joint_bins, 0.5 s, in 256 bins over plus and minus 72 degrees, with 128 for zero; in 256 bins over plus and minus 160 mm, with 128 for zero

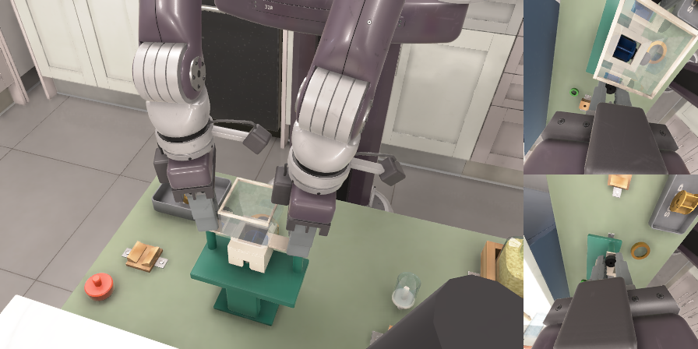R joints -12 43 25 79 11 31 71, 499 -74 143, 1 11 -99, -93 -36 -5, 20. L joints -13 41 32 72 12 34 -75, 500 58 141, 0 -12 -99, -98 -20 3, 20. Torso joints 676. Base. Camera 902 146 647, -69 -24 -69, -32 95 -1

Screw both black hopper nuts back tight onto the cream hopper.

128 130 124 131 128 127 229 27 128 127 132 124 127 130 28 27 128 128 128 128
